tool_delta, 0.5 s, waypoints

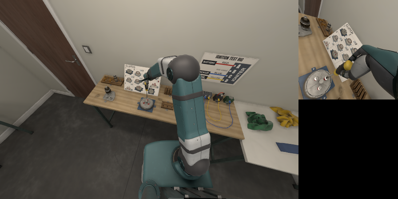R -25 635 630, -4 100 -1, -25 0 97, 13, tips 15 25 124, 15 66 125, 6 40 64. Base. Head 1 54. Camera 925, 0 81 59, 100 0 0

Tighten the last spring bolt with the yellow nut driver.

R500500503500500500487t501516496i502484495m500500500 B500500500 E499500
